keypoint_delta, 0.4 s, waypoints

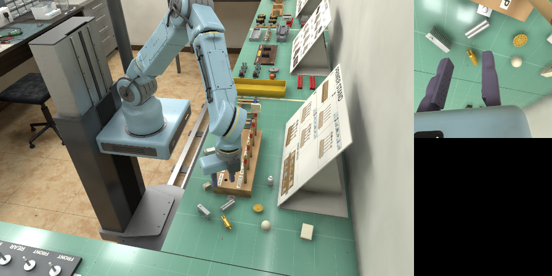R 19 633 630, 0 100 1, 95 0 31, 39. Base. Camera 743, -4 61 79, 100 7 0

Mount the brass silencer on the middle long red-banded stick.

R495556430502499491497500503 B500500500
